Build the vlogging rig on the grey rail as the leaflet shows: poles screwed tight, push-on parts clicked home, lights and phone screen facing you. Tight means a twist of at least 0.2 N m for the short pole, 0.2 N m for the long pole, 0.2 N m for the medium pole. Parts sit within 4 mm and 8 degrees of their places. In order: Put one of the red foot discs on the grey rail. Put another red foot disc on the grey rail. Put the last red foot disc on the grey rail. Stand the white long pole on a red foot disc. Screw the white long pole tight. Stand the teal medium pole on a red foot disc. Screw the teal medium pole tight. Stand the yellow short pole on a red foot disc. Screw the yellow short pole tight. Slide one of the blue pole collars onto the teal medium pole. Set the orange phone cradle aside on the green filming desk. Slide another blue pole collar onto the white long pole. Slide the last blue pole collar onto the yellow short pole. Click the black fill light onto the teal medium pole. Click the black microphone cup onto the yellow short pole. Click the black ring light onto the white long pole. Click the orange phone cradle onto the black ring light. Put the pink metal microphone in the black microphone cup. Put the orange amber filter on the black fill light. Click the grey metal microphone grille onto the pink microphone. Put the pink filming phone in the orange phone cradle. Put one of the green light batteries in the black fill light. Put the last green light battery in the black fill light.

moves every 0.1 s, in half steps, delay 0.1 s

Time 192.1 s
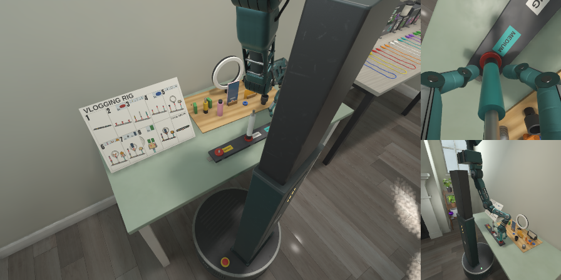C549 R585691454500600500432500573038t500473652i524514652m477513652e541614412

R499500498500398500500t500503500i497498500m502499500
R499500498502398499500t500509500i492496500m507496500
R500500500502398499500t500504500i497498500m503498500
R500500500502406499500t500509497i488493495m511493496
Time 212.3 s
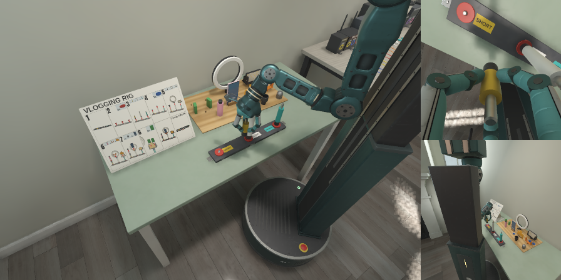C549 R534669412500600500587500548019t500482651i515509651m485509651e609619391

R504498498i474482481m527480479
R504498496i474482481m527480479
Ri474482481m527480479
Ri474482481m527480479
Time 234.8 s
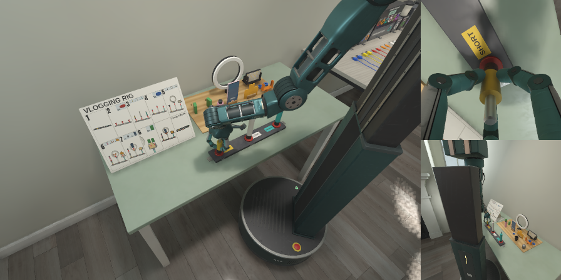C549 R510696408499600501444500417019t500483651i515509651m484509651e564614396

R498498502498610500500
R498498502500610500500
R498500504498610500500
R498500504498610500500
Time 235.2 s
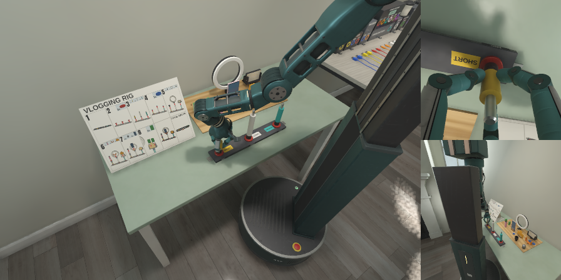C549 R510696408500600501401500485019t500483651i515509651m484509651e552609400

R498498504498612500500
R500498504500612502500
R500500504500610502500
R500500504498610502500
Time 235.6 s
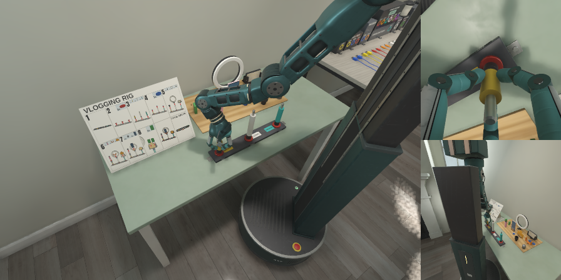C549 R510696408501600501422500562019t500482651i515509651m484509651e553609406

R500500504498612502500
R500500504500612502500
R502500504500612502500
R502500504500612502500
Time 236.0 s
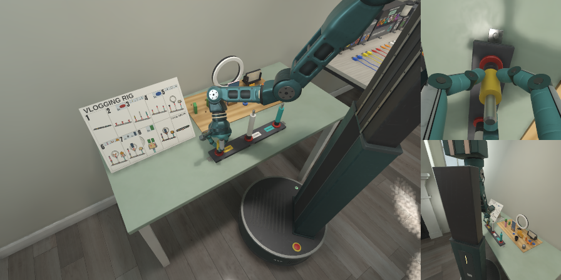C549 R509696408502600500493500600019t500482651i515509651m484509651e565614407

R502500504500612502500
R502500502500612504500
R502500502502610504500
R502500502502608502500t500514493i484491490m518489489
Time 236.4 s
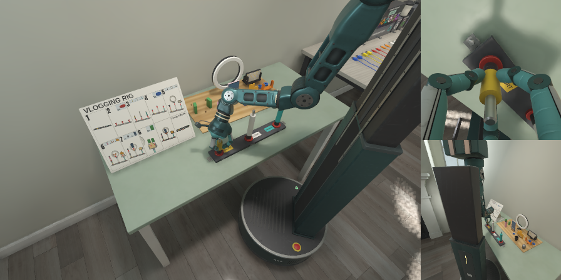C549 R509696408501600500569500572019t500482651i515508651m484509651e580619403

R504500502500596502500t500503499i496498498m505497498
R504500502500584502500t500499500i501500500m499500500
R502500500502566502500t500499500i501501500m499501500
R500500500502534502500t500499500i501501500m499501500
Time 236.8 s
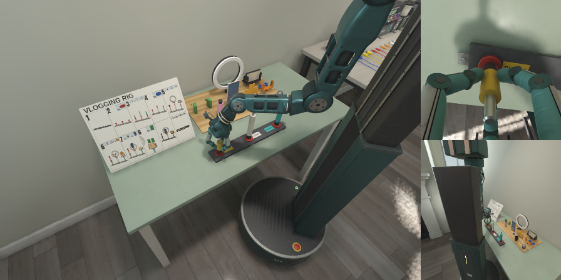C549 R510696408501600499599499513023t500480652i516509651m483510652e589620399

Rt500499500i502501500m498501500
Rt500494499i506503500m495503500
R498500500500500502500t500493500i506503501m495503500
Ri505503501
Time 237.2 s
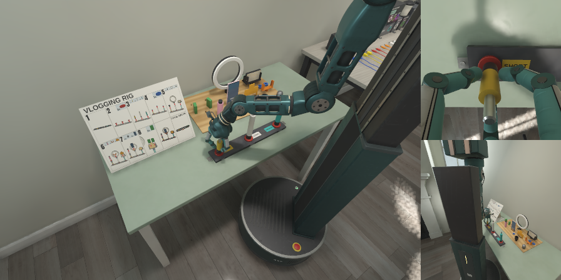C549 R510696408500600500600500504030t500476652i520511651m479512652e590620399

R500498500
hold
Ri501501500m499501500
R500500500500486500500
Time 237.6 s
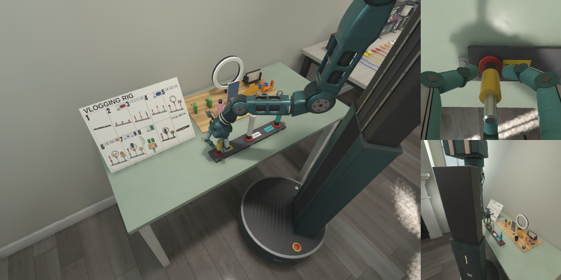C549 R510696408500600500600500504038t500472652i523513652m477513652e590620399

R502502500500454500500
R500500502500430500500
R498498502500414500500
R498500500500400500500
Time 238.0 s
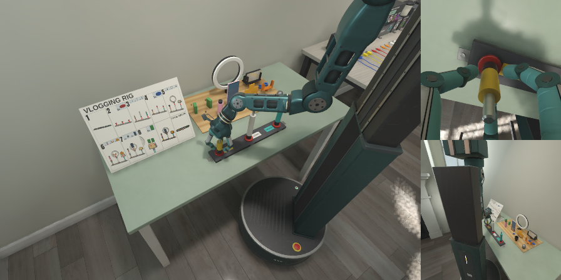C549 R510696408500600500591500541039t500472652i524514652m476514652e588620399

R498500500500392500500
R498500502500392500500
R498498502500392500500
R498498502500390500500
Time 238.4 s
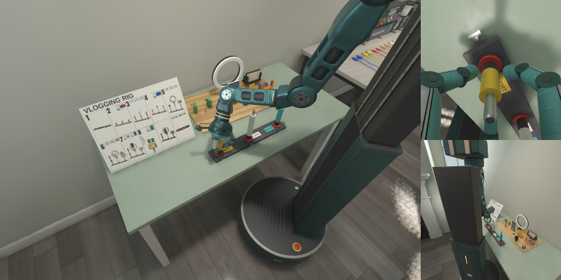C549 R510696408500600500534500594039t500472652i524514652m476514652e577618404

R500500500500390498500
R500500500500390498500
R498500500500390498500
R500500500500390498500
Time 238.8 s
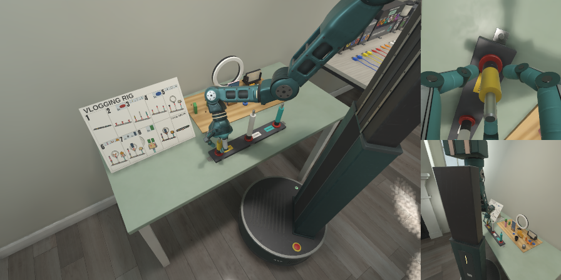C549 R510696408500600500453500588039t500472652i524514652m476514652e562613407

R500498498500392498500
R500498498500392500500
R500498498500390500500
R500500498500392500500
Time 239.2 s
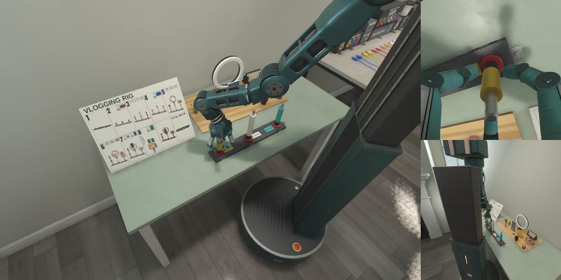C549 R510696408500600500401500514039t500472652i524514652m476514652e551608403

R498500500500392500500
R500500500500392500500
R500500500502390500500
R502500500502392500500
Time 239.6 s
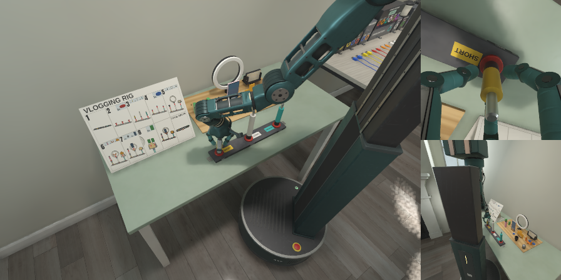C549 R509695408500600500416500446039t500472652i524514652m476514652e554610399

R502500498500392500500
R502500500500392500500
R502500500500390500500
R502500500500392502500
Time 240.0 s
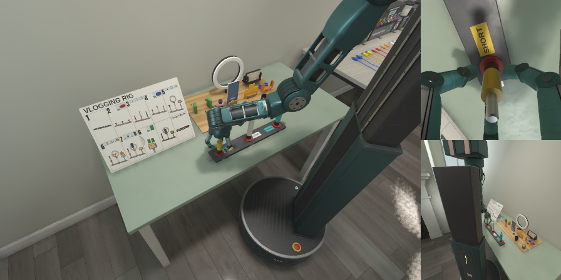C549 R510695408500600500484500401039t500472652i524514652m476514652e567616396

R502500500500392502500t500506500i495497500m505497500
R502500500500392500500t500511500i491495500m509495500
R500500502500396500500t500511500i491495500m510494500
R500500500498406502500t500503499i495497498m505497498
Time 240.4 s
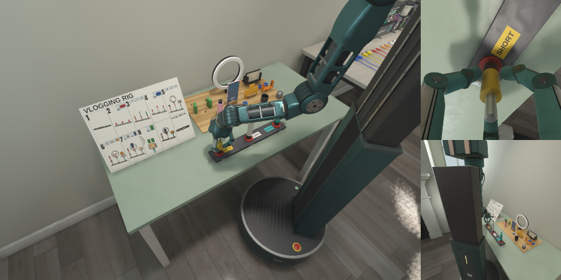C549 R510695408501600500561500421026t500479652i519511652m481511652e582619397

R500500500498420502500t500510495i487492493m514492493
R500500500500454502500t500518490i477487485m523487485
R500500502500492502500t500519490m523487485
R502500500500538500500t500515492i481489488m520488487
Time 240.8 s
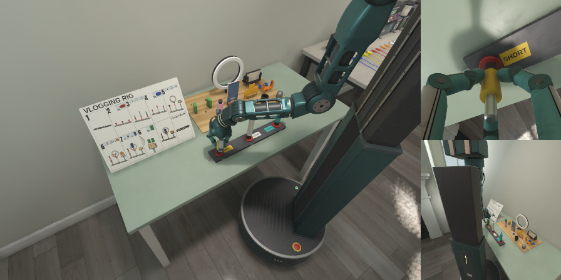C549 R510695408500600500590500457020t500482651i515509651m484509652e589620398

R500498500500572498500t500513493i483490490m518489489
R500498500500592500500t500516492i480489488m521488487
R500498500500604500500t500518490i478487485m523486484
R500498500500608500500t500520489i475486483m526485482
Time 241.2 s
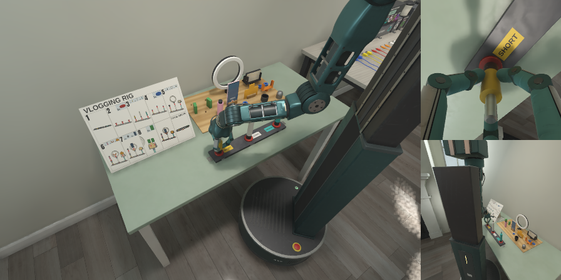C549 R510696408499600499554500416019t500482651i515509651m484509651e584619398

R500498500502610500500
R498498500500610498500
R498498502500610498500
R498498502500608500500
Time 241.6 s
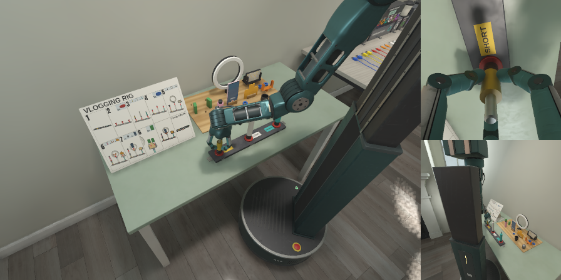C549 R510696408500600500474500403019t500482651i515509651m484509651e569616396

R498498502500608500500
R498498502500610500500
R498498502500612500500
R498498502498610500500
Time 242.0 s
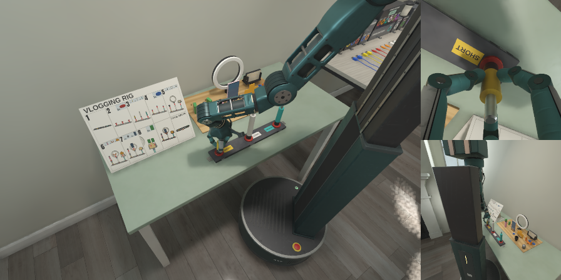C549 R510696408500600501411500454019t500482651i515509651m484509651e556611398

R498498502498610500500
R500498504498610500500
R500498504498610502500
R500498504500610502500
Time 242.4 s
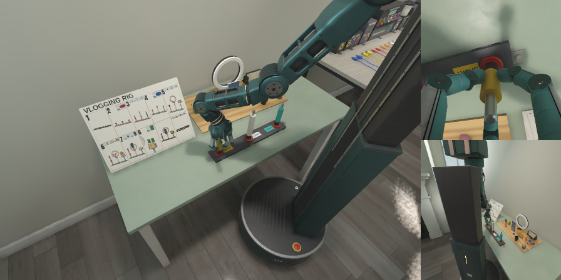C549 R510696408501600501406500534019t500482651i515509651m484509651e551608404

R500498504500610502500
R500498504498612502500
R500498504498612502500
R500498504500612502500
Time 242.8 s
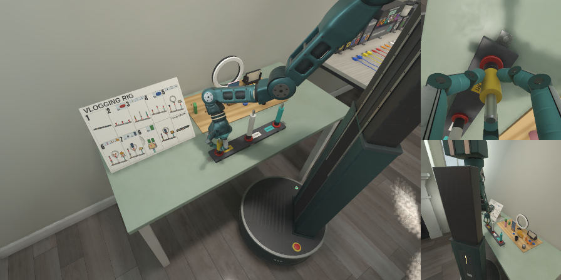C549 R510696408501600500461500592019t500482651i515509651m484509651e560612407

R500498504500612502500
R500500504500612502500
R502498504500610502500
R502498502500610504500
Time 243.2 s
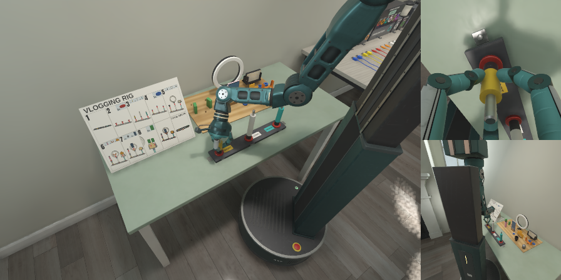C549 R510696408502600500542499591019t500482651i515509651m484509651e574617405

R502500502502612502500t500519490i477486485m524485484
R502498502502604502500t500509496i488493494m512492494
R502498502502590504500t500499500i500500501m501500500
R502500502502580504500t500499500i501500500m499500500
